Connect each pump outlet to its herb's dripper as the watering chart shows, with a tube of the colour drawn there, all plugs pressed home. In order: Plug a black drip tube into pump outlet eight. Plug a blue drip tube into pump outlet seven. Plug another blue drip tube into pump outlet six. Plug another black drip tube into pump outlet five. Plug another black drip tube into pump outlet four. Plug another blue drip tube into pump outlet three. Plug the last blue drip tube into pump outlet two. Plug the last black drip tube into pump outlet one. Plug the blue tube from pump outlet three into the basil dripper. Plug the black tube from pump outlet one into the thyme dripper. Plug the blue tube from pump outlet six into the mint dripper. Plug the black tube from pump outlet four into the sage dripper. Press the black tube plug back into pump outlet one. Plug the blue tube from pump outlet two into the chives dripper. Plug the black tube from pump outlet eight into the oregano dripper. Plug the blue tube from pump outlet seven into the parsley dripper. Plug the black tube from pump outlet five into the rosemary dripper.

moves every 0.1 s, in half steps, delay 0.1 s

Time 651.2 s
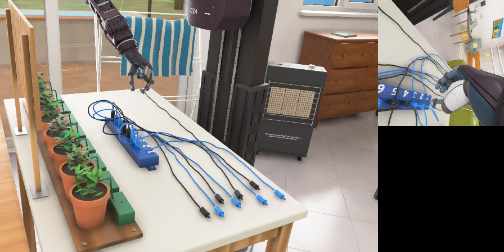C524 R469591521493589455599510505019t513523604i520555606m506555605r492534555l482533549e417517586

R502490538534478502500
R504492542534478502500
R508494548534478502500e504482476
R512498556534476502500
R515500568534476502500
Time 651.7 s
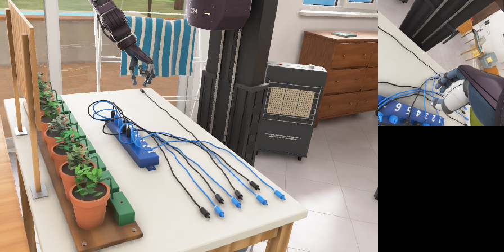C524 R469590532498597478597508524019t513523604i520555606m506555605r492534555l482533549e418515583

R515502580534478500500
R509502590532480500500
R501502596530482498500e496498520
R495500588524484498500e494496528
R491500572518488498500e494496530
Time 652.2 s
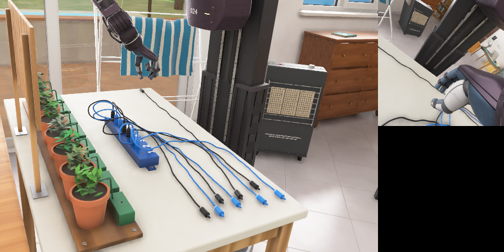C524 R471590555500600507590497544019t513523604i520555606m506555605r492534555l482533549e417513585

R496500540510494500500
R500500516
hold
R502500498
hold
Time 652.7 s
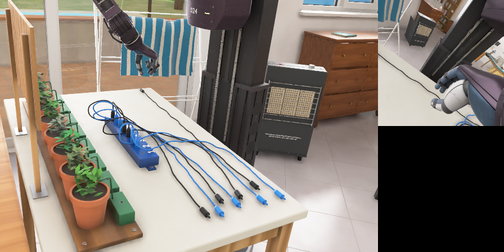C524 R470590563499599513588494548019t513523604i520555606m506555605r492534555l482533549e417513587

R502494498
R502482500e502482500
R502464500e502466498
R502454500e502452500
R504454498e500452498
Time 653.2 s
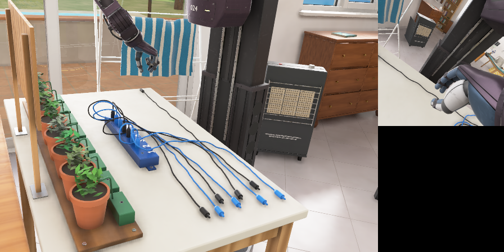C524 R469585563499599513588494548019t513523604i520555606m506555605r492534555l482533549e417507587

R502462498e500462500
R502476500e500478502
hold
hold
hold
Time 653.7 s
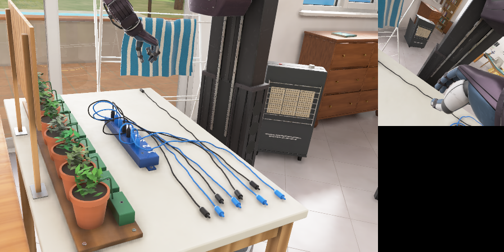C524 R469579563499599513588494547019t513523604i520555606m506555605r492534555l482533549e417502587

hold
R502508518500500498500e498516524
R500520540e496528548
R497534566500502496500e497538572
R495540582500502496500e501540590
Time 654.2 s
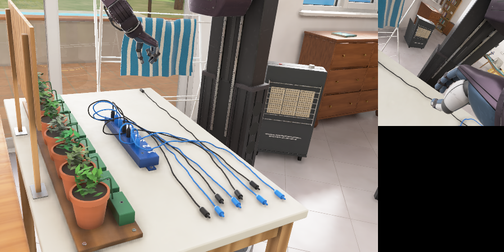C524 R469581568501599512588493547019t513523604i520555606m506555605r492534555l482533549e416504592

R495546592500502494500e507538600
R497548596500502494500e515536606
R497548598500504492500e521526606
R495548598500504492500e529522602
R493550598500502494500e531514594
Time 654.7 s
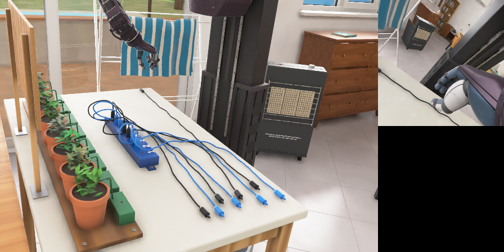C524 R468595594508599512589487544019t513523604i520555606m506555605r492534555l482533549e421514621

R493550598e533510584
R493550596500500502500e531504570
R491552592502498506500e530506558
R489556590502494510500e526508542
R487560584502494512500e518510526
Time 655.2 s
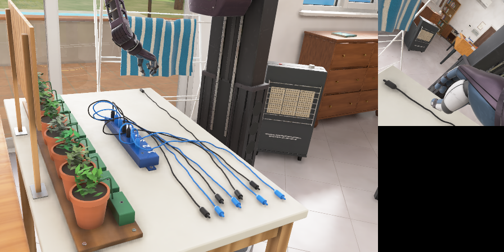C524 R466607616507599512589488545019t513523604i520555606m506555605r492534555l482533549e427516636

R487560570502494512500e512516512
R488556552502496508500e510522506
R490546536502498506500e508524500
R492536524
R496520510
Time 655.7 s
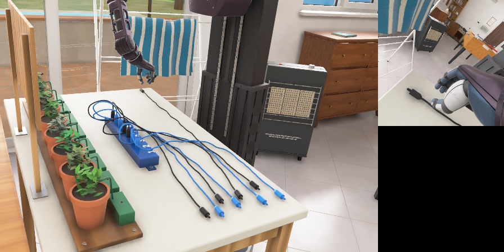C524 R463621631500599514587493548019t513523604i520555606m506555605r492534555l482533549e430521639

hold
hold
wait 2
R496506510
R490516522500498500500
R486526530
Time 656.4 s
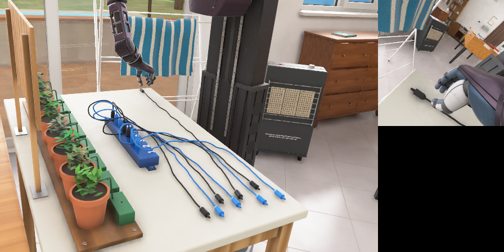C524 R461623633499599514587494548019t513523604i520555606m506555605r492534555l482533549e431523638

R486532528
R490532520
R496530508
R500524500
R500518498
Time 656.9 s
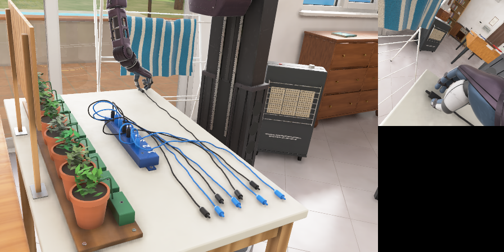C524 R459631639500599514587494549019t513523604i520555606m506555605r492534555l482533549e431528636

hold
hold
Rm500499500
Rt500500501
hold
Rt500504501i500495500m500495500l501499501
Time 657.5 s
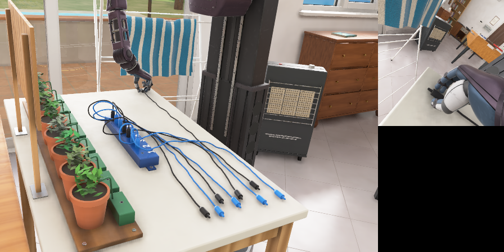C524 R459632639499599514587494549019t512524604i520555606m506555605r492534555l482533549e431528636

Rt500501500i500498500m500499500
Rt502518494i498489496m499491496r500500499l500500499
Rt504533484i497482493m499484492r500500497l500500498
Rt505535482i497482492m499483492
Rt505534481i497481492m499483491l501500498
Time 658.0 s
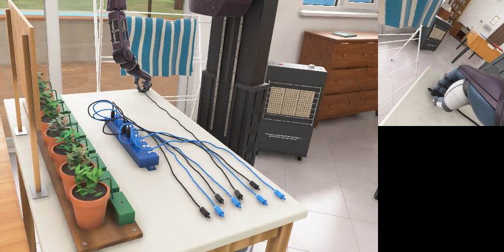C524 R458632638499599513587494549008t513529604i520549605m506550604r492534553l482533549e431528636

Rt505533482i497483492m497484492r500500498l501501498
Rt504528486i498486494m498487493r500500498
R502500498t503523490i499488495m500490495r500500498l500500498
R502494498t501517494i498492497m497492497r500500498l500500498
R504484496t501512496i499494498m498495498r500500498
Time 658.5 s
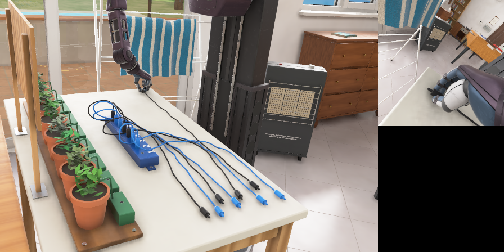C524 R459632639499599514587494549008t513529604i520549605m506550604r492534551l482533546e431528636

R504472494t501507498i499496499m499497499r500500498l500500498
R504462494t501504499i500498499m500498499r500501499l500501499
R504454492t501503499
R504452494t500505499l500501501
R504454494t501509498i499496499m500496499r499501500
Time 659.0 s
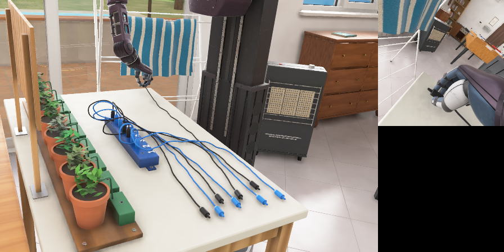C524 R459624637499599514587494549011t513527604i520550605m505550605r492535549l482534544e431523640

R504466494t501515495i498493498m500494497l500501500
Rt501515495r500501499l500500499
Rt501513496m500493497
Rt501512497m500494498r500501499l500500499
Rt501511497i499494498
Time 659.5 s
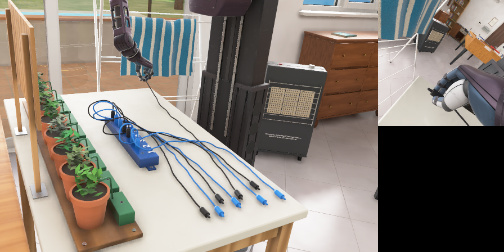C524 R460619637499599514587494549010t513528604i519549605m506550605r492536548l482535544e432518643

Rt501510497m499495498
R502496498
R502478490t502516494i499492497m499493496
R502456482t502518493i499491497m499492496
R504432472t502519493m500491496
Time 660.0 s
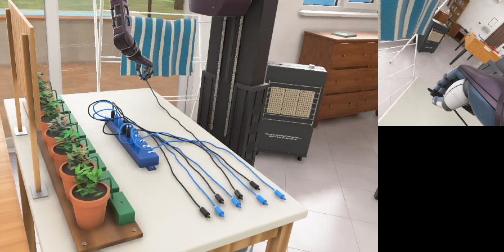C524 R460616636499599514587494549009t513528604i519549605m505550605r492536548l482535543e432517644

R506416464t502522491i498489496m500490495
R506406460t503525489i498487495m500488494r500500499
R506406462t503527487i498486494m499487493
R504414464t503528487m498486493
R504432470t503526489i497487495m498487494
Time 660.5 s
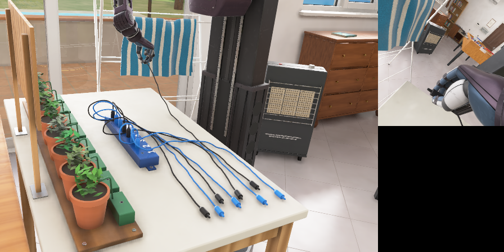C524 R461594627499599514587494549008t513529604i521549605m507550605r492536547l482535543e436506651

R502460482t503524489i497488495m498488494
R502484492t503522491i497489496m499489495
Rt502517494i498492497m499491496l500500499
Rt502511496i498494498m500494497
Rt502510497i499494498
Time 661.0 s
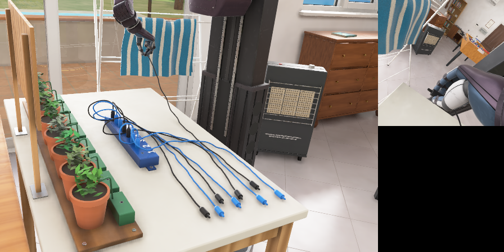C524 R461587625499599514587494549009t512528604i520549605m506550605r492536547l481535543e438503654

Rt502510497i499495498m499495498
Rt502513496i499494498m499494498
Rt502516495i499493498m499493497
Rt502517494i498492497m499492496e506504506
hold
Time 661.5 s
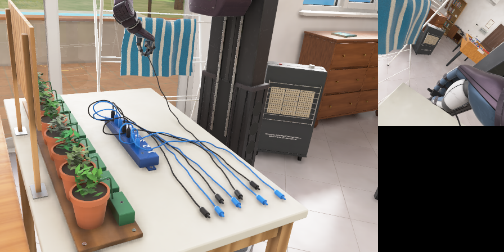C524 R461587625499599514587494549009t513528604i520549605m505550605r492536547l481535542e438503653

Rt502516495e508508508
Ri499492497m500493497
Re506506506
Re504504506
R500498498e502504504
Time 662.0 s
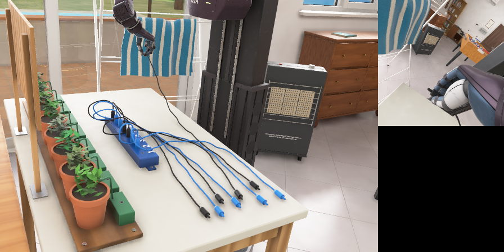C524 R461587625499599514587494549009t513528605i520549605m505549605r492536547l481535542e439505655

Rt501514495i499493498e502502504
Rm500494497e504502504
R502500498t501513496e504504504
Rt501512496i499494498
hold
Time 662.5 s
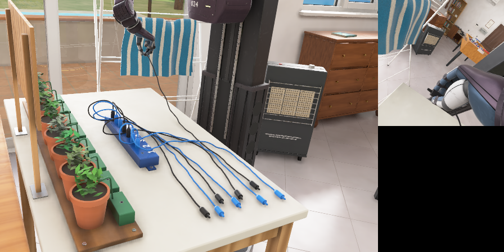C524 R461587625499599514587494549009t513528605i520549606m506550605r492536547l481535542e440506656

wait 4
Re502500502
hold
hold
Re502500500
hold
Re502500502
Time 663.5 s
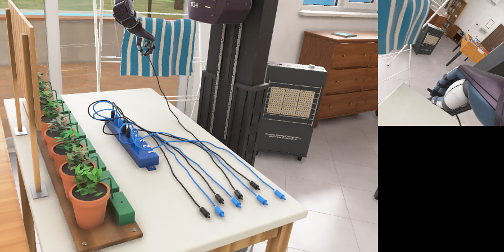C524 R461587625499599514587494549009t513528605i520549606m506550605r492536547l481535542e440506656

hold
hold
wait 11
Rm499495498
hold
hold
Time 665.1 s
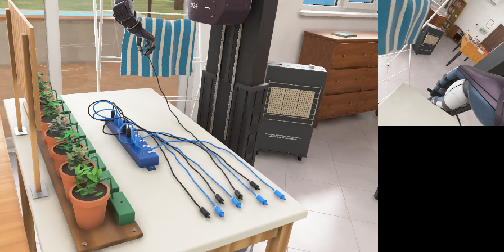C524 R461587625499599514587494549009t513528605i520549606m505550605r492536547l481535542e441506656

R504500474496502500500
R506500450494504500500
R507500422490508500500
R507498400486512500500
R503500386482514502500
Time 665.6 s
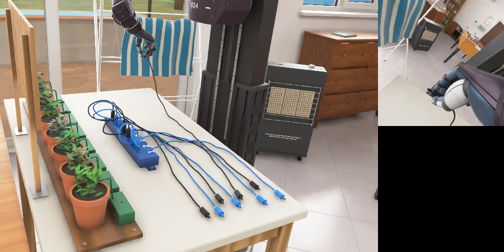C524 R462587614500600509589496546009t513528605i520549606m505550605r492536547l481535542e437510652

R499500382478516502500t502514495i498493497m500494497e468540456
R495500382476520502500t502516495i498492497m500493497e474538458
R495500386474522500500t502517494i498491497m500492497
R495500390470524500500t502520492i499489496m499491496
R497500396468526502500
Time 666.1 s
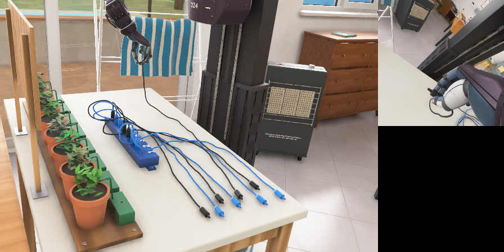C524 R461587582498599487596505529009t513528604i520549606m505549605r492536547l481535542e428521638

R499500404468528502500t502518493i498491496
R501502412470528502500t502517494m500492496
R503502420470530502500t502516494i498492497
R505502426470530502500t502517494i499491497
R507500430470530504500t502519493i499490496m499491496
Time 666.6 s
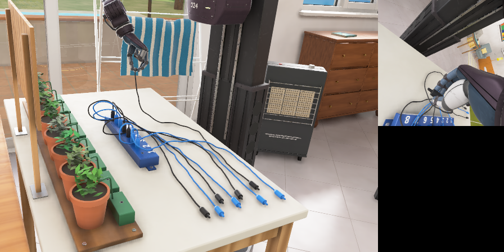C524 R461587561492594466599511505009t513528604i519549605m505549605r492536547l481535542e427525634

R509502434472530504500t502518493
R511502436474532504500
R512502440474532506500i498491497m500492496
R514502440474532506500
R516502440474532506500
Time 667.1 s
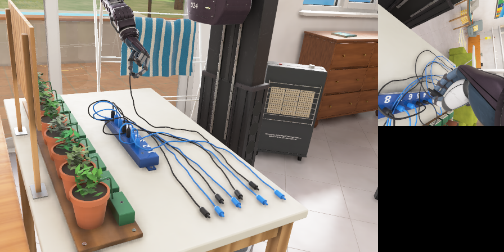C524 R462588543475582449596512473009t513528604i520549605m505549605r492536547l481535542e427534629

R516502442476534508500
R518502444478534508500
R518502444478534510500
R518504442478534512500
R520504440478534514500
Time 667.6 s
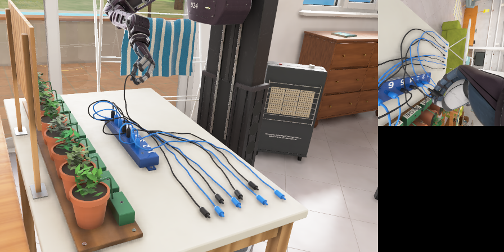C524 R466588528455570444583510445009t513528604i519549605m505550605r492536547l481535542e436553623

R520502442480534514500t501517494
R522502440480536516500
R522506438480536516500
R525510436482534518500
R525514436482534520500t502516494
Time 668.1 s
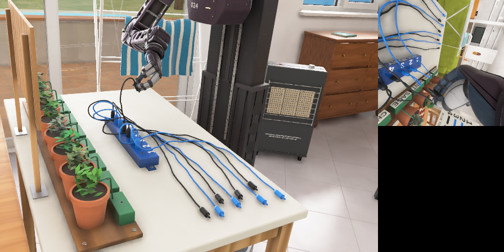C524 R470588514434556449565507424009t512528604i519549605m505549605r492536547l481535542e452570613

R527520432482534522500
R527528430484532522500e602538439
R529540428484530522500t502517494e597528435
R529550428484528522500t502518493e593516433
R527560432484526520500e583508431
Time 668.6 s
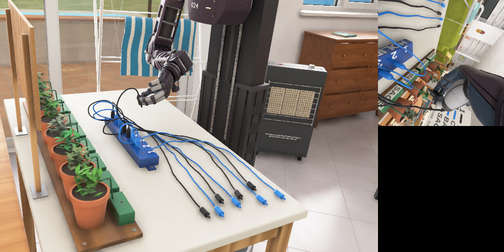C524 R475595496413534465538503407009t512528604i519549605m505549605r492536547l481535542e482582594

R520564440488522518500e557496426
R514562450490516516500i499490496m500491496e527490426
R510554460492510512500t502518493e507486432
R504546470496506506500e496486442
R502536478e490486454
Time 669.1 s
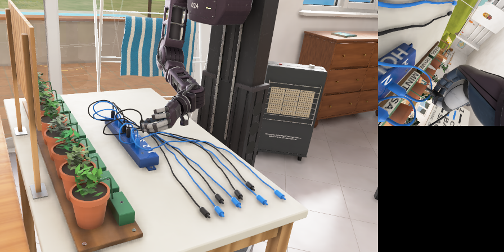C524 R478608485406521475525498403009t512528604i520548605m506549605r492536547l481535542e489581580

R502522488500500500500e492490472
hold
Rt502514495i498493497m499493496
Rt501512496i498494498m499494497
Rt502513496
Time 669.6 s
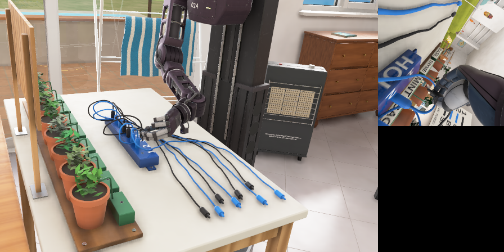C524 R479612483405521475525498403009t512528604i520549605m506549605r492536547l481535542e488579574

Rt502515495i499493498m499493497
R500500498t502517494i499491497m499492496
hold
Rt502516495i498492497
hold
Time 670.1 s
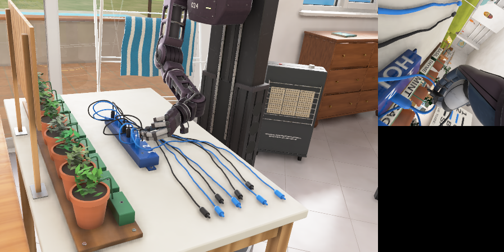C524 R478612483405521475525498403009t513528604i520549605m505549605r492536547l481535542e488579574

R500498500
Re496514504
Rt502515495m499493497e494528506
Rt502514495i499493497e494536508
Rm500494497e494538508
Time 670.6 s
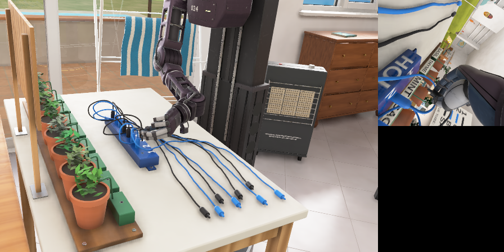C524 R478611483405521475525498403009t513528604i520549605m505549605r492536547l481535542e487583575

Re494542506
Rt501515495i499492497m500493497e494544506
Rt501517494i499491497m499492496e496542504
Rt502518494e498538502
Ri498491497m499491496e498532500
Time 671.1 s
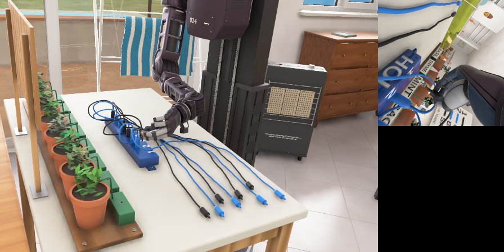C524 R478611483405521475525498403009t512528604i520549605m505550605r492536547l481535542e486593576

R502502500t502517494e498524500
Rt502516494m500492496e498516500
Rt502515495i498492497m500493497
Rt501514495
hold
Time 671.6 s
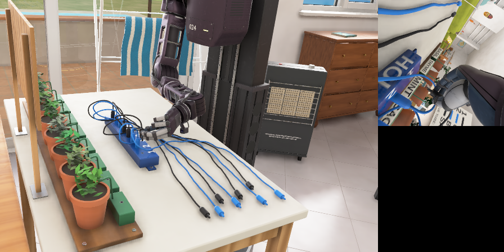C524 R479611483405521475525498403009t513528604i519549605m506549605r492536547l481535542e485597576

Rt501513495i499493497
Rm499494497
hold
Rt502517494i499491497m499492496
Rt502521492i499489496m499490495
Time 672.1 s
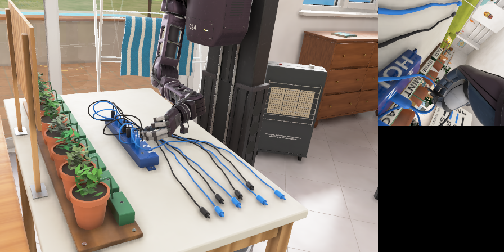C524 R478612483405521475525498403009t512528604i520549605m505549605r492536547l481535542e485597576

Rt503524491i498488496m499489495
Rt503523491
hold
Rt502519493i498489496m501491496
R500504500t501515495i499491497m501493497
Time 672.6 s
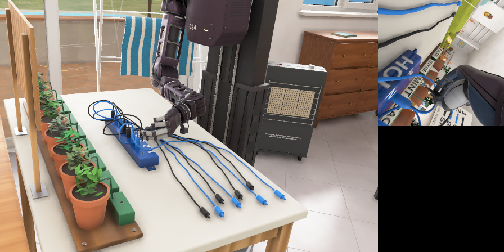C524 R479612483405521475525498403008t513528604i519549606m504549605r492536547l481535542e485597576

R500512500t501513496i499492497
R500522500t501512496i499494497m500494497e488496492
R500530500t501510497i499495498m500495498e480492486
R498530500t501509497m499496498e480492484
R500528500t501512496i499494498m499495497e488494486
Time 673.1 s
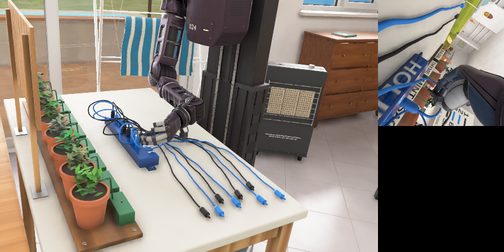C524 R478616483405521475525498403009t512527605i520549605m506549605r492536547l481535542e484596575

R500522500t501513496i499493498m499494497e490496488
R502514498t501515495i499492497m500493497e492496490
R500508498t502519494i498491497m500492497e492496492
hold
Rt502518494
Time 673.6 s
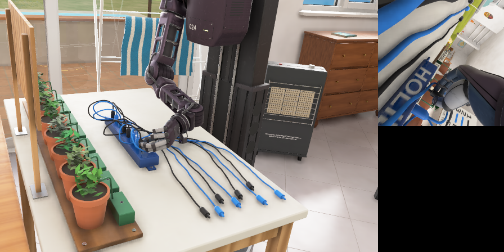C524 R478620483405521475525498403009t512528604i520549605m506550605r492536547l481535542e481595572

Rt502515495m499492497
Rt501513496i499493498m499493498
Rt501510497i500494498m499494498
Rt501509497m500495498l501500501
Rt501507498i500495499m500496498r500500501
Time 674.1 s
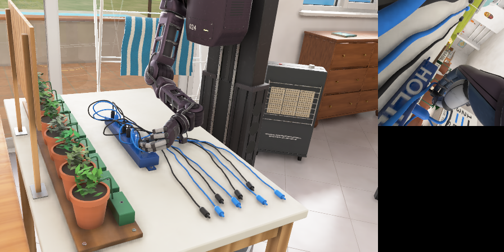C524 R478620483405521475525498403009t512528605i520549606m505550606r492536547l481535542e481595572

Rr500499502l501499502
R502500500t501507498i499496499r500499503
R504502502502500502500t500506499m500497499l500499502
R504506502i499497499r500499502l500500502
R502508500502500502500t500505499r500499502l500500502
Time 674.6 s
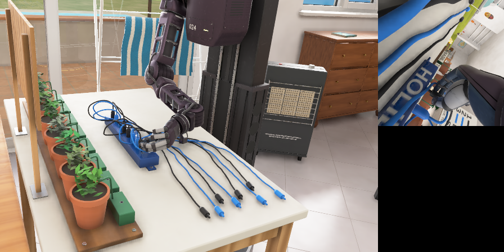C524 R479621483405520476525499403010t512527605i520549606m506550606r492535550l482534545e481595572

R502506500r500499502l500500502
R502506500r500500502
Rr500500502l501499502
Rm499498499
hold
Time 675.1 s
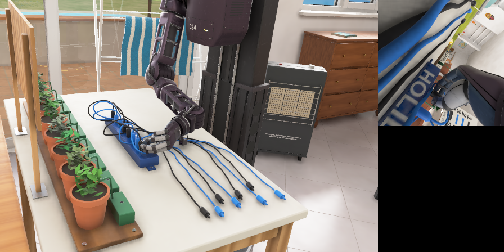C524 R479622483405520476525500403010t512527605i520549606m506549606r492534553l482533548e482595572

Rt500504499r500500501
hold
Rl500500501
hold
hold
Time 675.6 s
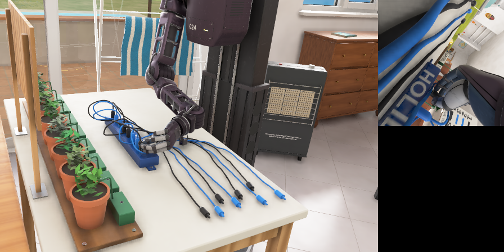C524 R479622483405520476525500403011t512526605i520549606m505549606r492534554l482533549e482595572

R500502502
hold
hold
R500500500
hold
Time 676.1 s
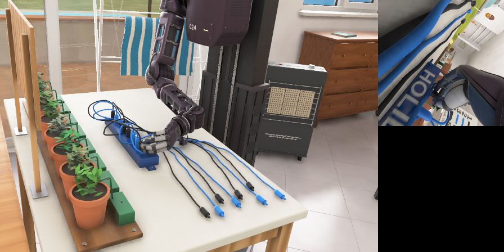C524 R479622483405520476525499403011t512526605i520549606m505549606r492534554l482533549e481595572

Rt501506499m500498499
Rt501511497i499494498m500495498
R500502500t502516495i499492497m500493497r500500498l500500498
R500504500500500498500t502518493i498490496m500492496
R500506500502500496500r500500498
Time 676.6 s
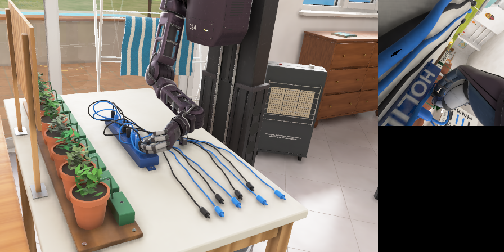C524 R479622483405520476525499403009t512528605i520549606m505549605r492534553l482533548e481595572

R500506502502500494500t502520493i498489496m499491496r500500498l501501498
R500508502502500494500t503524491i498487495m499489495r500500498
R500508502502500494500t504527488i497485494m499487493r500500498l501501498
R500510502t504526489i497486495m499487494r500500498l500500498
R498510502502502496500t504522490i497488495m499488494r500500498
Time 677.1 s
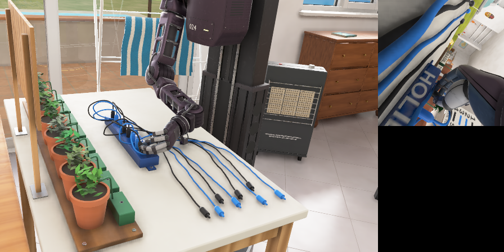C524 R479623483406525476525499403004t510532604i520548606m506548605r492534550l483534545e481595572

R498508502t504514495i498491497m498492497l500500498
Rt500491504i500506502m500503502r500500506l500499506
Ri500507502
Rt501494502
Ri501505501l500500501
